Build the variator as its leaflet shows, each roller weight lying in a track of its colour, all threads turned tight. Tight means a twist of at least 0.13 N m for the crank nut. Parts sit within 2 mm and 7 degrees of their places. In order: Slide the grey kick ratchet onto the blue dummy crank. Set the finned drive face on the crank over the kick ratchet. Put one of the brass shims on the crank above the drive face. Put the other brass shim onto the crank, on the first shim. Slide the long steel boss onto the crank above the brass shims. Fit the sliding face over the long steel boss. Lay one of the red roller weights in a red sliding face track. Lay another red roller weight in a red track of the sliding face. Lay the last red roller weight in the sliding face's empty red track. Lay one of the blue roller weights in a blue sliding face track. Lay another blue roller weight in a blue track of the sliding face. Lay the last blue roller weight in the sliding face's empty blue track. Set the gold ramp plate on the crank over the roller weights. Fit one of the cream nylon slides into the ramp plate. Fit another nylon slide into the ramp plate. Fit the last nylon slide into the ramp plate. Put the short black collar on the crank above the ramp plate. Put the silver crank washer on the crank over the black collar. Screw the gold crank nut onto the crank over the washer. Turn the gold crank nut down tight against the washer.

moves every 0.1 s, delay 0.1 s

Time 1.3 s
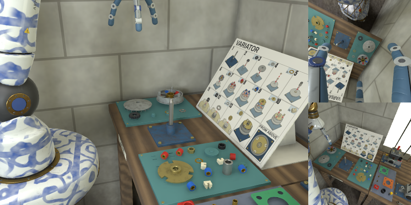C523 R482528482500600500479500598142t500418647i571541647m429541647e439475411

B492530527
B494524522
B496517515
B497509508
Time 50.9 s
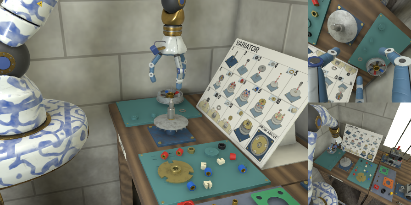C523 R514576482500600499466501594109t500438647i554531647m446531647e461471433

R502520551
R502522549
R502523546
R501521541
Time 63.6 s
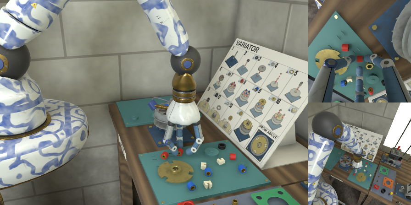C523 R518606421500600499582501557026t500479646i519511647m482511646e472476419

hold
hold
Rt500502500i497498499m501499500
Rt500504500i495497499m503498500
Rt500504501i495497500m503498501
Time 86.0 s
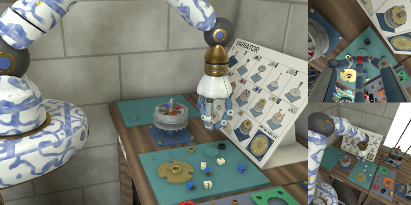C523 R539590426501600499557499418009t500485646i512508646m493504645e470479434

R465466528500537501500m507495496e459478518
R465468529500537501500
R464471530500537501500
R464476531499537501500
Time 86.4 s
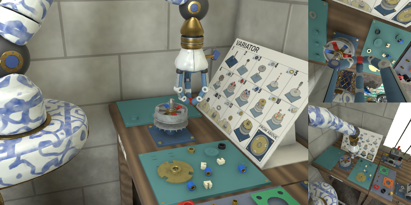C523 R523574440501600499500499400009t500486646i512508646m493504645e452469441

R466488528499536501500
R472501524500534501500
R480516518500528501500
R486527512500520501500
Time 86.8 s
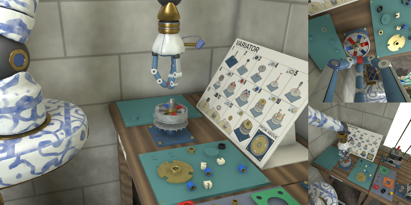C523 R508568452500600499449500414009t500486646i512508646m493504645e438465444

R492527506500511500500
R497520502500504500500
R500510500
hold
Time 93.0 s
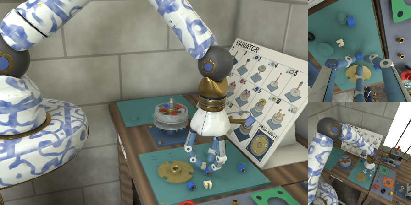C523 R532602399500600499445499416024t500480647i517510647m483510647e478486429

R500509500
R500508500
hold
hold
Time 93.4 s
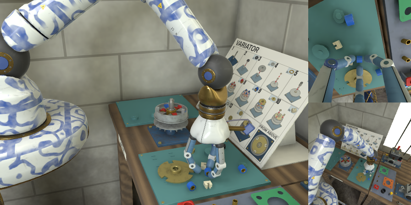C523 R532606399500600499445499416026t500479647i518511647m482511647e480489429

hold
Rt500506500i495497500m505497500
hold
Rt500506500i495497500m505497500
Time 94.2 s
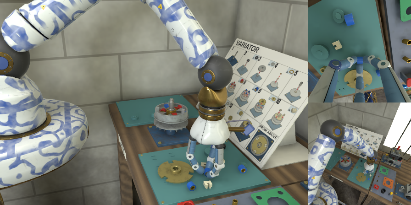C523 R532607399500600499445499416013t500486648i513509648m489506647e480489429

Rt500503499i497497498m501499499
Rt500506498i492495497m504497497
Rt500508497i490494495m506496495
Rm507496496
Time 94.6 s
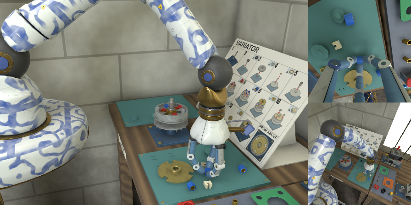C523 R532607399500600499445499416011t500486647i513508647m491505646e480489429

Ri492494496
R500498500
R500495500
R499489501
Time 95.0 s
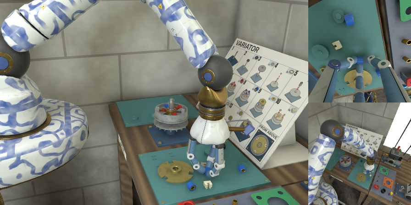C523 R532606399500600499445499416010t500486647i513508647m491505646e480489429

R498482503
R494476511500496500500
R489472522500490500500
R483471532500482500500
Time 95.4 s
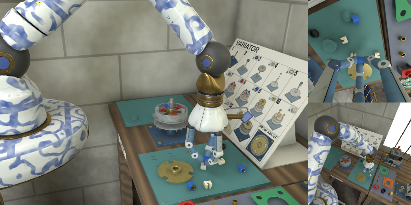C523 R531600401500600499447499415010t500486647i513508647m491505646e476484430

R479474539500476501500t500507497i491493495m508496496
R477478543500473501500t500508496i490492494m509496495
R477482545500472501500t500509496i489492494m510495494e469482511
R476485546500471501500e470484510
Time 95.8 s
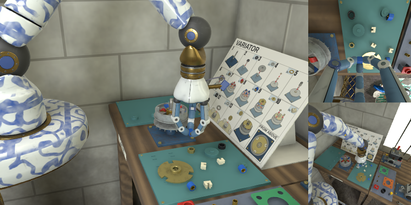C523 R522587419500600499482499402010t500486646i513508647m492505646e463473435

R476486546500471501500
R477487544500474501500
R479488541500479501500
R483490533501485500500
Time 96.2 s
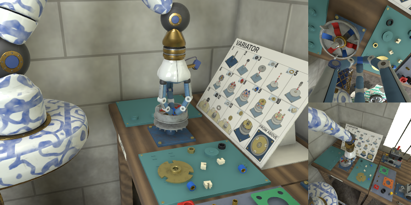C523 R513582436500600498518498402009t500486646i513508647m492505646e450467438

R487493523501493500500
R493496513
R498498506500500501500
hold
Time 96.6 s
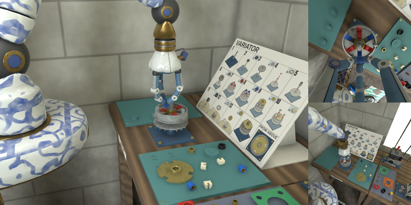C523 R507579447500600499531499405009t500486646i513508647m492505646e444464438

R500500499
hold
hold
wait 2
R501506501500499500500
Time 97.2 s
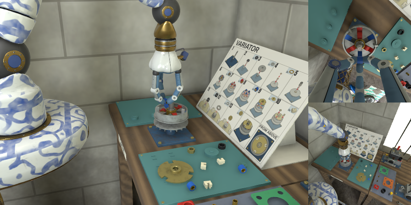C523 R507579447500600499532499405009t500486646i513508647m492505646e445465438

R501513501501497500500i489491494m509495495
R501519501501497500500
R502521500500498499500
R501516501
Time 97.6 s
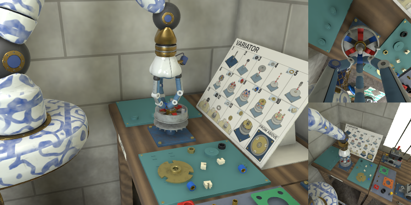C523 R507584447500600500534500406009t500486646i513508647m492505646e448466440

R500509500
R500504499
hold
hold
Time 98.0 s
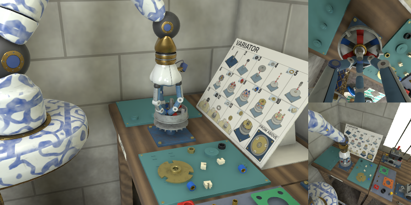C523 R508589447500600499535499406009t500486647i513507647m493504646e450468442

hold
Rt500505498i494496497m504498498
Rt500501500i499500500m500500501
Rt500499500i501500500m499501500
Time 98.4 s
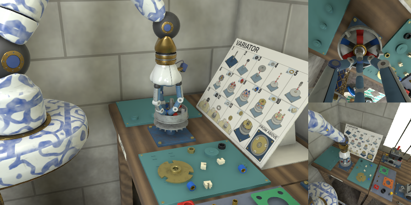C523 R508589447500600499535499406009t500486647i513508647m493504646e450468442

Rt500498500i502501500m498501500
Ri502501500m497502500
Rt500497500i503502500m496502500
Rt500495500i505503501m495503501
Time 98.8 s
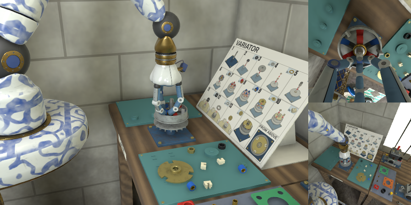C523 R508589447501600499535499406011t500484647i514508647m492504645e450468441

Ri505503501m494504502
Rt500495500i506503501m494504502
Rt500495501m493504502
R499498500i506503502m493505503
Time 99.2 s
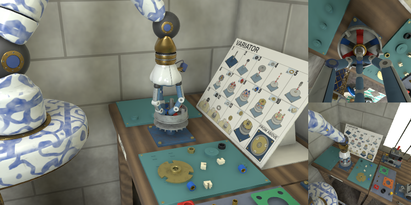C523 R508589447501600499535499406014t500483646i515509646m491505644e450468441

R499492500t500495502i506503502
R500484498i505503502m493505504
R502476493t500500501i499500501m496502502
R504477483t500503500i496498500m499500500
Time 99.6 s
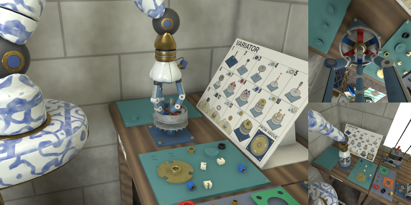C523 R508585447501600499535499406026t500478647i520512647m485509647e448467440

R506484471500501500500i496497499
R508495460500505500500i497498499
R510505454500508500500t500501500
R510512452500510500500
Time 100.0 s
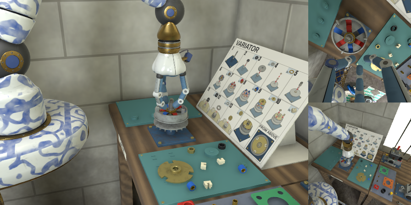C523 R510578438501600500534499406023t500480647i517510647m484509647e447464434

R510515451500512500500
R510517452500513500500
R510520453499513500500
R510521453499512500500
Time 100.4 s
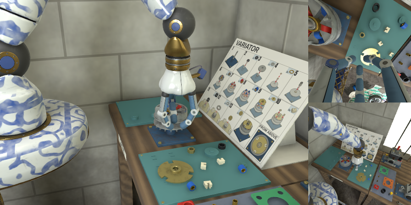C523 R514585415500600500516500401022t500481647i516509647m484509647e456467429

R509522454500512500500
R509521456500512500500
R508520459499512499500
R507516467499511499500
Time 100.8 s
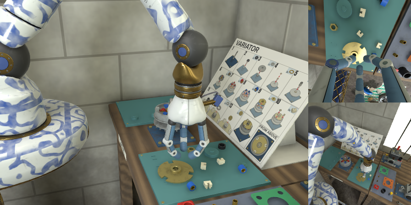C523 R518593398499600500500500400022t500481647i516509647m484509647e468474423

R505511478500508499500
R502506488500504500500
hold
R500500499
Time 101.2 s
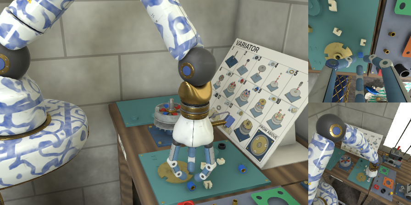C523 R521599385500600500486500401022t500481647i516509647m484509647e474478418

hold
hold
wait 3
R499505500t500498500i502501500m498501500
R499510500500499500500
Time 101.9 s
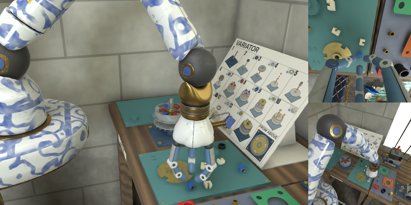C523 R521599385500600500486500401022t500481647i516509647m484509647e474478418

R499514499m498501500
R500515499
R500512500
R500507500
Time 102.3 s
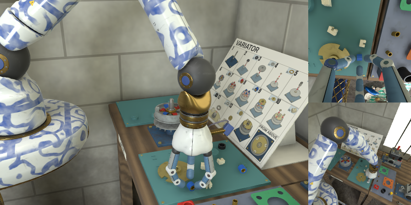C523 R520605385500600500487500401026t500479647i518510647m482510647e477481417

R500503500
hold
hold
hold
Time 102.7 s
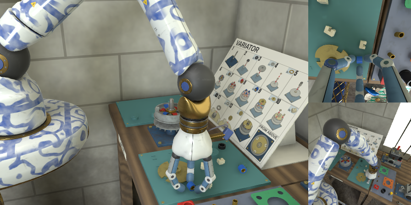C523 R520607384500600500486500401026t500479647i518510647m482510647e478482417

Rt500506500i495497500m505497500
hold
Rt500506500i495497500m505497500
Rt500506500i494497500m505497500
Rt500501499i499499499m505497499
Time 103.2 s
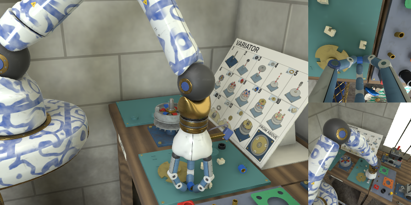C523 R520607385500600500486500401016t500484647i515508647m486508647e478482417

Rm505497500
Rm505497500
Rt500506498i493496497m503498498
Rt500510497i489494495m506497495
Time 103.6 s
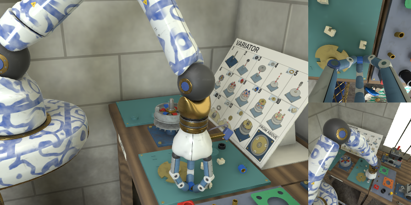C523 R520607385500600500486500401013t500484647i515508647m491505648e478482417

Ri489494495m506497495
hold
Rt500507497i491492496m507496496
R500498500
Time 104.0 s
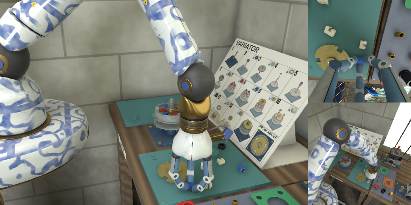C523 R520607385500600500486500401010t500487647i512509647m491505646e478482417

R500494500
R500487500
R500480501
R500474503500497500500
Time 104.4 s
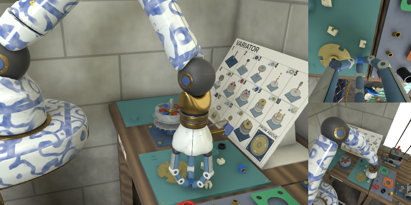C523 R520603385500600500486500401010t500487647i512509648m491505646e476481417

R499470507500491500500
R499469512500483500500
R500471517500474501500i491491495
R500474521500467501500t500508496i490490493m508496495
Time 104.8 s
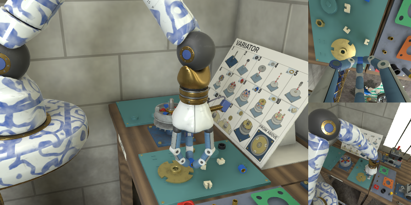C523 R520590389500600500505500400010t500487647i512509648m491505646e469474419

R501478524500462500500t500509496i489489493m509495495
R500481527500459500500t500510495i488489492m510495494
R500485530500458500500i489490493
R500488532500459501500m509495495
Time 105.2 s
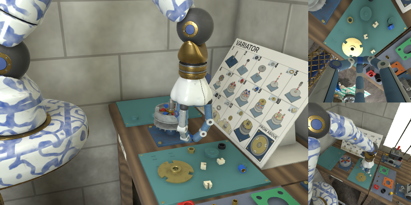C523 R520581399500600499558499419009t500487647i512508647m492505646e461468419

R500491533500459501500
R500493533500459500500
R500495533501459500500
R501496533501459500500
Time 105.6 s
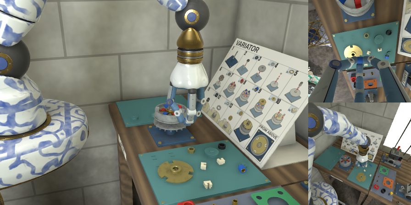C523 R520578413500600499594500467009t500487647i512508647m492505646e456465420

R501497534500459500500
R500499534500459501500
R499500534500459501500e502502508
R500501533501461500500i489489493m509496495
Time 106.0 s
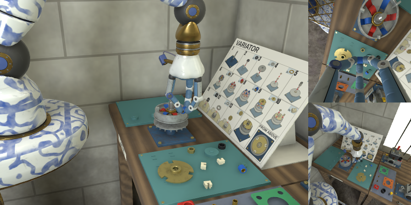C523 R520577428500600499596501528009t500487647i512508647m492505646e456465421

R500502534501464500500
R500503534501470500500
R500503534501478500500
R500503530500487500500
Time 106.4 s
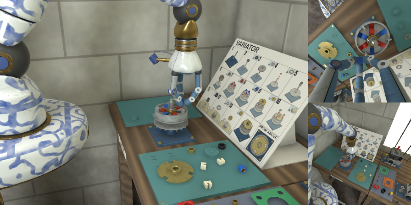C523 R520578443500600499571501570009t500487647i513508647m492505646e457466425

R500503524500495500500
R500502515
hold
R500500501
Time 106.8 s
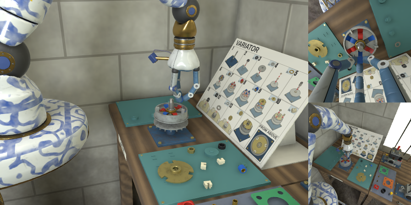C523 R520579451500600499566501576009t500487647i513508647m492505646e459468429

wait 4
Rm508496495
hold
hold
R500506500500496500500
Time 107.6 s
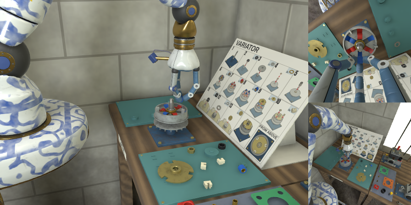C523 R520579452500600499566501575009t500487647i513508647m492505646e459468429

R499513500500493500500
R499519500500494500500
R499521501500496499500t501510495i489488492m507496496
R500516501
